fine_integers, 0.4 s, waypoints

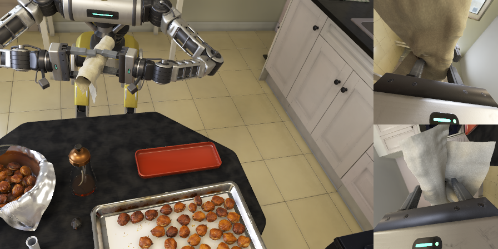R 432 -5 250, 0 100 1, 0 1 -100, 75. L 409 8 251, -22 -98 0, 0 0 100, 49. Camera 1271 108 893, -67 18 -72, 10 98 16
43175,-482,24991,-15633,32,-16,7528,40911,802,25089,15662,-1783,-1729,4903

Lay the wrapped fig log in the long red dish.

43145,-5387,25262,-15624,17,-25,7529,42309,2182,25107,15986,-1340,-1339,4613
